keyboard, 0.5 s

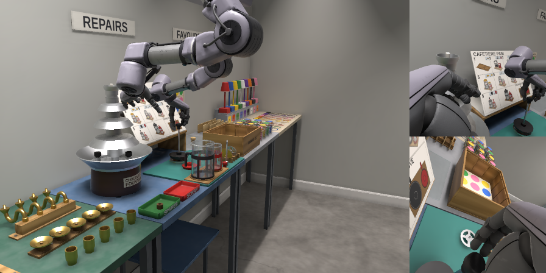R -123 310 1584, 1 100 -1, 74 0 68, 37, tips 15 21 124, 23 73 125, 5 73 125, -11 40 66, -27 38 59. L -188 151 1120, 38 68 63, 69 25 -68, 96, tips 15 11 123, 26 -103 125, 5 -104 125, -16 -104 122, -40 -101 104. Base. Camera 513, 0 23 97, 100 -1 0

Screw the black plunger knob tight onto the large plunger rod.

R> a1 f1 s1 q58
